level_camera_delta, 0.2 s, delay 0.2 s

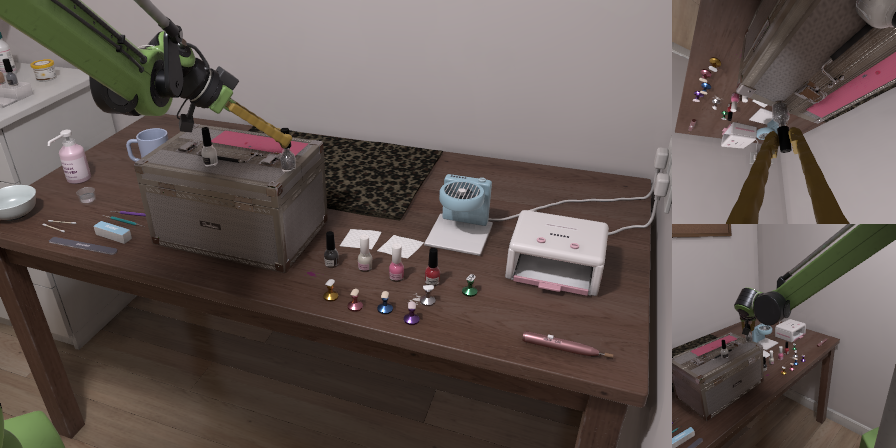R -129 493 1112, 66 69 31, -44 2 90, 16. Camera 1507, -2 53 85, 100 4 0

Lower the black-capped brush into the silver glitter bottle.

R500503500500500500484
